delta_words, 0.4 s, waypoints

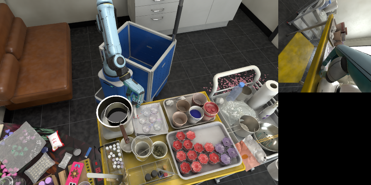R -26 885 515, -14 79 -60, 99 9 -12, 9, tips 18 37 148, 18 75 149, 7 52 87, -12 49 77, -25 46 71. Camera 1784, 0 83 56, 100 0 0

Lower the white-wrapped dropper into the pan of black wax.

R right 2 down 2 near 8 ccw 2 tipright 1 open 1t499500500i500500500m500500500r500500501l501500499
